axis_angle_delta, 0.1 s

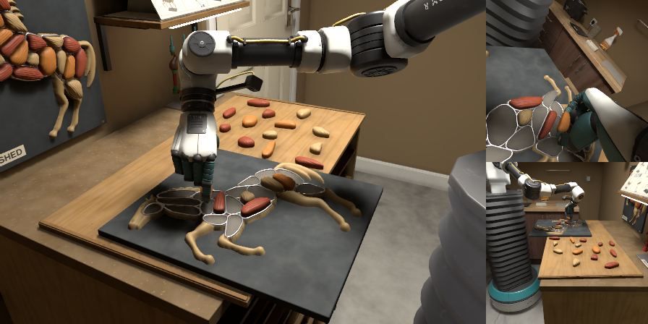R 361 -440 80, 0 1 -100, 20 98 1, 27, tips 14 18 124, 15 74 125, 6 45 64, -10 42 57, -22 41 52. Base. Camera 414 189 471, -16 -86 -47, -98 19 -1

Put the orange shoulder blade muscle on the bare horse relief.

position: 0.0 -0.1 -0.2; rotation: -0.47 0.88 0.01 0.2; gripper: 1.2; thumb: 0.0 0.7 -0.1; index: 0.1 -0.8 -0.1; middle: 0.0 0.0 0.0; ring: 0.0 0.0 0.0; little: 0.1 0.0 0.0
base: 0.0 0.0 0.0
